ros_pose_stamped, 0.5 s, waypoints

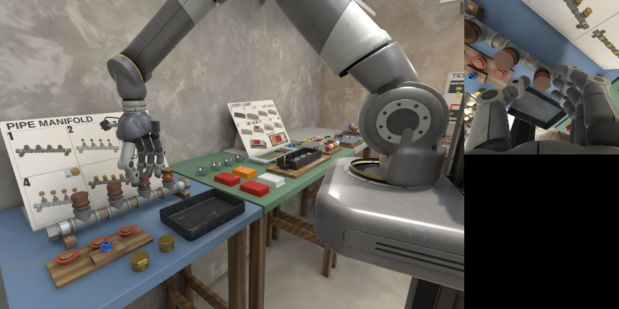R 644 65 963, 0 0 -100, 28 -96 0, 45, tips 0 -35 176, 30 32 178, 0 33 179, -30 32 178. Base. Camera 119 510 1199, 45 -85 -27, -88 -47 -1
pose: {position: {x: 0.6435, y: 0.0654, z: 0.9632}, orientation: {x: -0.990, y: -0.142, z: -0.001, w: 0.002}}
gripper: {position: 0.0449}
thumb: {thumb_x: 0.0000, thumb_y: -0.0351, thumb_z: 0.1760}
index: {index_x: 0.0303, index_y: 0.0323, index_z: 0.1777}
middle: {middle_x: 0.0000, middle_y: 0.0331, middle_z: 0.1786}
ring: {ring_x: -0.0303, ring_y: 0.0324, ring_z: 0.1779}
base: {forward: 0.0000, left: 0.0000, turn_left: 0.000}

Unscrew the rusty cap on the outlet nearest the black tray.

pose: {position: {x: 0.6438, y: 0.0651, z: 0.9632}, orientation: {x: -0.933, y: 0.360, z: -0.001, w: -0.002}}
gripper: {position: 0.0332}
thumb: {thumb_x: 0.0000, thumb_y: -0.0301, thumb_z: 0.1760}
index: {index_x: 0.0303, index_y: 0.0283, index_z: 0.1777}
middle: {middle_x: 0.0000, middle_y: 0.0271, middle_z: 0.1776}
ring: {ring_x: -0.0303, ring_y: 0.0274, ring_z: 0.1779}
base: {forward: 0.0001, left: 0.0000, turn_left: 0.000}
